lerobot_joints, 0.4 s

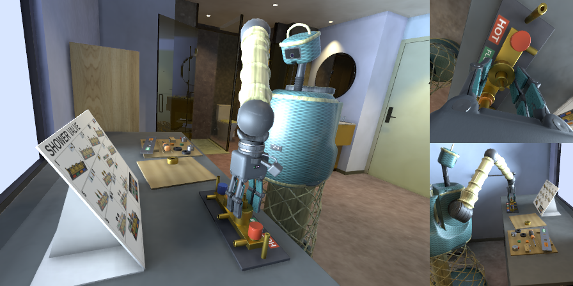R joints 139 -15 27 86 -8 -52 144, 745 165 72, -1 1 -100, 95 -32 -1, 49. Torso joints 497. Base. Camera 1194 412 364, -75 -61 -25, -65 76 9
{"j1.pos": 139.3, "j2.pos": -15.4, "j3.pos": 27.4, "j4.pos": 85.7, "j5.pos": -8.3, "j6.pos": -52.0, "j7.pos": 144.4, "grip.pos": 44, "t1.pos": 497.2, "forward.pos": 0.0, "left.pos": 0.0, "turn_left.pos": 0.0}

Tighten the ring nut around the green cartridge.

{"j1.pos": 136.4, "j2.pos": -10.7, "j3.pos": 32.7, "j4.pos": 85.6, "j5.pos": -18.6, "j6.pos": -53.8, "j7.pos": 121.5, "grip.pos": 57, "t1.pos": 497.5, "forward.pos": -0.1, "left.pos": 0.0, "turn_left.pos": 0.0}
